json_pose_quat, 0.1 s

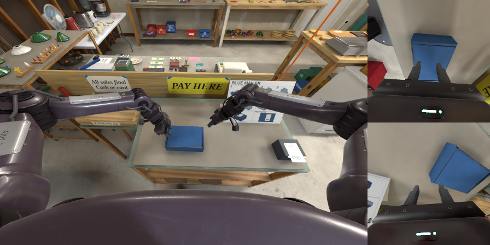R 535 -175 175, 18 25 -95, -49 86 13, 50. L 487 83 163, 5 -31 -95, 100 -4 6, 40. Base. Head 0 55. Camera 130 0 774, 57 0 -82, 0 -100 0
{"right": {"position": [0.535, -0.175, 0.175], "rotation": [0.121, -0.243, 0.958, 0.097], "gripper": 0.050}, "left": {"position": [0.487, 0.083, 0.163], "rotation": [0.131, 0.717, 0.679, -0.091], "gripper": 0.040}, "base": [0.000, 0.000, 0.000], "head": [0.000, 0.961]}

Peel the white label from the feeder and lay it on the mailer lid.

{"right": {"position": [0.530, -0.195, 0.179], "rotation": [0.151, -0.266, 0.944, 0.127], "gripper": 0.040}, "left": {"position": [0.501, 0.083, 0.162], "rotation": [0.125, 0.717, 0.680, -0.091], "gripper": 0.020}}
